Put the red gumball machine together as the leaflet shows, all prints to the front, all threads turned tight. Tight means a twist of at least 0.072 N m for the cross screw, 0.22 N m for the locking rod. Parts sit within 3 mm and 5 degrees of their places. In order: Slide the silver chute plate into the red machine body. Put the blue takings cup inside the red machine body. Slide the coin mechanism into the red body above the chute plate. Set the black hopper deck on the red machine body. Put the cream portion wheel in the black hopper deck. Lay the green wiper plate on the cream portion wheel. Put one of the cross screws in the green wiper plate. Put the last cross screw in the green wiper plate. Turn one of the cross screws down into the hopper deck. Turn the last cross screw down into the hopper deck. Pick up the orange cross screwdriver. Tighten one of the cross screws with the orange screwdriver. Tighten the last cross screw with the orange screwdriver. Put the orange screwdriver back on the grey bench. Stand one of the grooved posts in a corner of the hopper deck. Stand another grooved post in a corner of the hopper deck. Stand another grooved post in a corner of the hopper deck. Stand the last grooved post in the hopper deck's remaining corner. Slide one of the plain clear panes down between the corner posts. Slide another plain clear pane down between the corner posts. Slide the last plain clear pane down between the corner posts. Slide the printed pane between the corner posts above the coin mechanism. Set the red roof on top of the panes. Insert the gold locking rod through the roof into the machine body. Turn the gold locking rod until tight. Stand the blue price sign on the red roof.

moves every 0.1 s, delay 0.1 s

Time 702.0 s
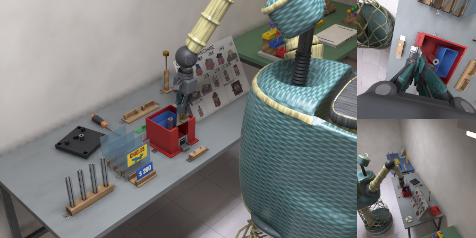C533 R501751644494600494429500570003e574596664

R501500502
R502501502
R501502499502500498500e493499495
R499503498505500496500
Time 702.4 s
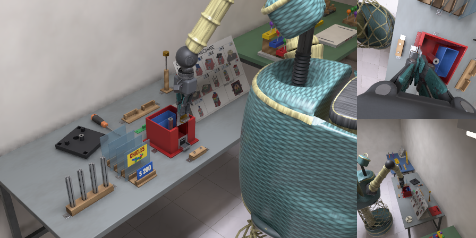C533 R501751645494600494429500570003e575597664

R497505497505500495500
R497505497504500496500
R499503498502500498500
hold
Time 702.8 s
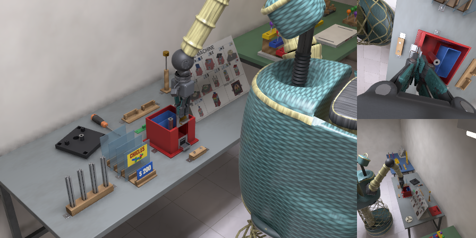C533 R500753644500600500429500570003e567596658

hold
hold
R500510500
R500521500
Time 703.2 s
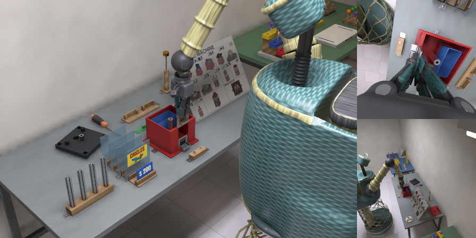C533 R500753643500600500429500570003e566595657

R500528500
R500529500
R500522500
R500514500
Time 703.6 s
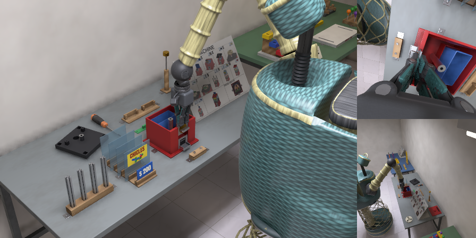C533 R500765643501600500429501570003e555600656

R500506499
hold
hold
R500501500500500500516
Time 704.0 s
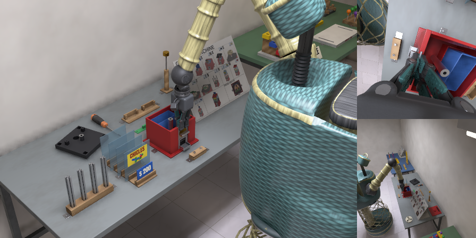C533 R500768643500600500429500570003e551602655

R500498500
R500488500
R499478500500500499540
R492475500500499500540
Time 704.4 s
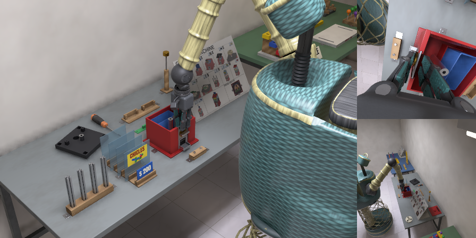C533 R500766643500600500429500570022e553601655

R481477501500498500540
R467484502500497500532
R455490503500496500500e489514511
R449493503500496500500e482519511
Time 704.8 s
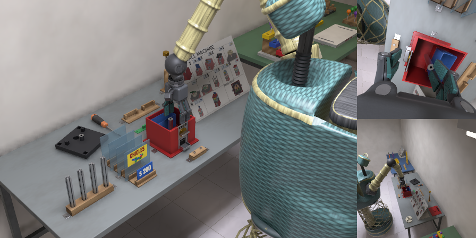C533 R489756644500600501426500567090e557601659

R446493503500497500500
R446493503500496500500
R446495503500496501500
R446498503500496501500
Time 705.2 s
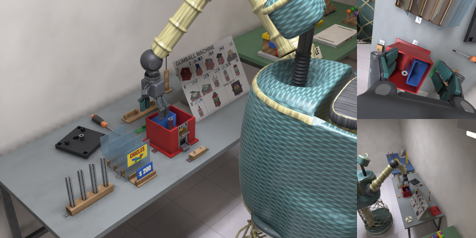C533 R469753645501600500423501563090e549608661

R446499503500496501500
R446499503500496501500
R446500503500496501500e470528499
R446504504501496501500e469531498
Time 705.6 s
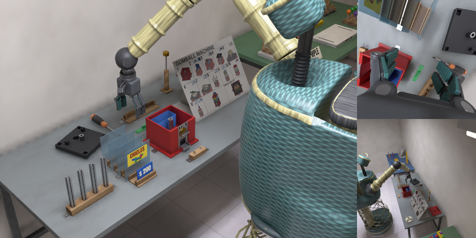C533 R445752647501600500419501558090e537618661

R446508504501496501500
R448515503500495501500
R450521502500495501500
R453527503501496502500
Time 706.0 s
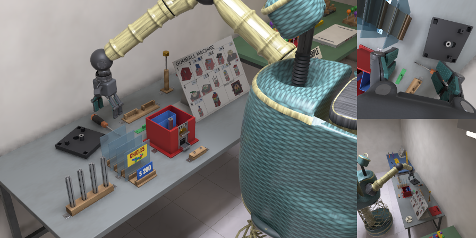C533 R421755648501600500415501553090e522634660

R454529503501496502500
R458528502501496501500
R463525502501497501500
R473519501501498502500
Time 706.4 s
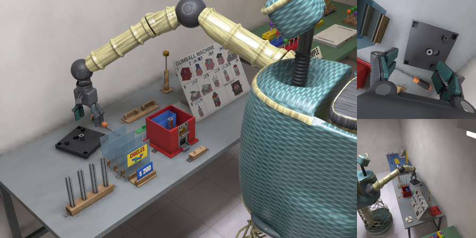C533 R401767650501600500412501547090e507654655

R483512501501498502500
R492505501
hold
R500500500
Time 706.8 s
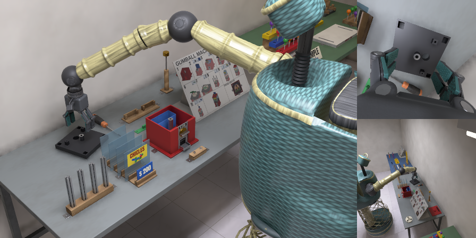C533 R393773650500600500411500545090e502664651

hold
hold
hold
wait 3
R500509498500501500460
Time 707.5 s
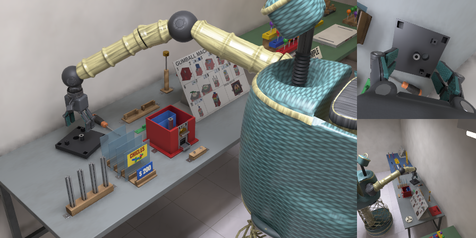C533 R392773650500600501411499545090e502664651

R500518497500501500460
R500525497499500500460
R499525498500500500466
R499520499e496516501
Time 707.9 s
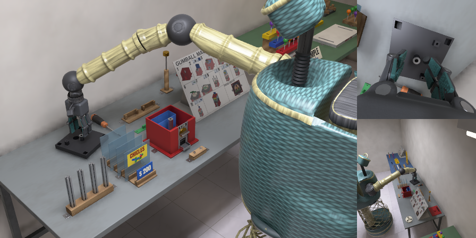C533 R392780649500600500411500546049e500668651

R500514499500500500500e498512502
R501507500
hold
R500500500
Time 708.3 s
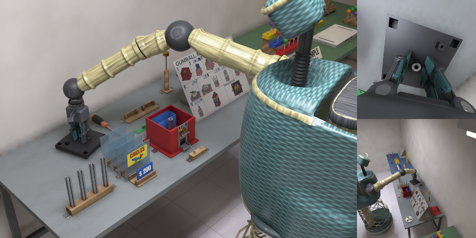C533 R392787649500600500411500546036e499673651

R500500500500500500464
hold
hold
hold
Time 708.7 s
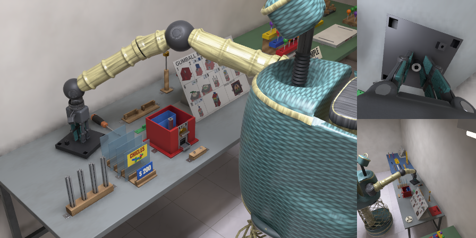C533 R392787649500600500411500546018e499673651

hold
hold
R500490500
R500481500
R501479500500503500500
